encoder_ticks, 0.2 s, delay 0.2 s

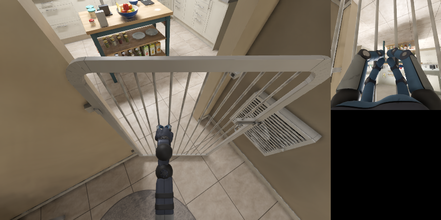R joints -1 14 92 0 -61 -45, 556 8 306, 70 1 -71, 49 72 49, 12, tips 0 -14 146, 14 0 147, 0 14 146, -14 0 146. Torso joints 470. Base. Head 0 58. Camera 269 0 994, 53 0 -85, 0 -100 0
2038,2204,3097,2049,1350,1532,12,0,-14,146,14,0,147,0,14,146,-14,0,146,470,0,0,2048,2049,2709

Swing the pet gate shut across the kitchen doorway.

2063,2293,2957,1978,1412,1557,12,0,-14,147,15,0,147,0,14,147,-18,-1,148,470,0,0,2048,2048,2709
